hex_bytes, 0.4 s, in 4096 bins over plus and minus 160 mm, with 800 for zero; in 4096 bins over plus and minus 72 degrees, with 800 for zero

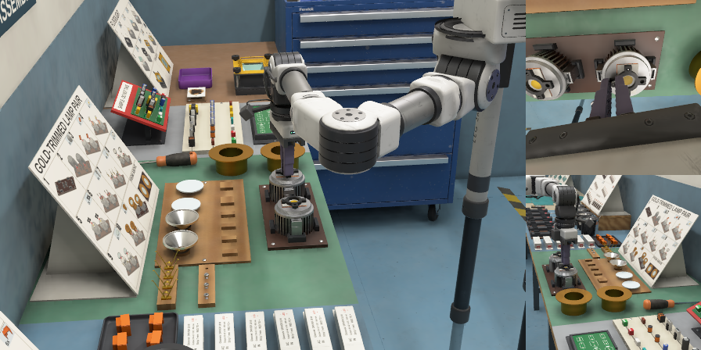R 37 651 1387, 0 100 0, -25 0 97, 8. Base. Camera 741, -1 43 90, 100 2 0

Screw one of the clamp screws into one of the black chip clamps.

8058028028047F9DA8FFF800800800
